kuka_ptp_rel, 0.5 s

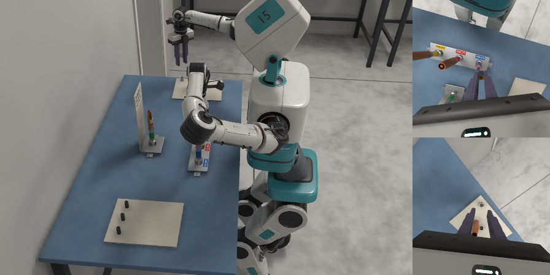R joints 108 52 -108 45 -79 95 -146, 543 -531 960, 0 0 -100, -67 -74 0, 35. L joints 123 36 -95 119 -59 91 110, 330 117 1026, 0 1 -100, -47 88 1, 15. Torso joints 305. Base. Camera 78 1370 2008, 13 -77 -62, -98 -18 1

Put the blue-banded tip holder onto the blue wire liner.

R: PTP_REL {A1 -0.07, A2 -0.05, A3 0.00, A4 -0.15, A5 0.03, A6 -0.02, A7 -0.10}
L: PTP_REL {A1 0.98, A2 -2.15, A3 -0.67, A4 -0.48, A5 0.56, A6 -1.31, A7 8.66}
L: GRIP(0.0)
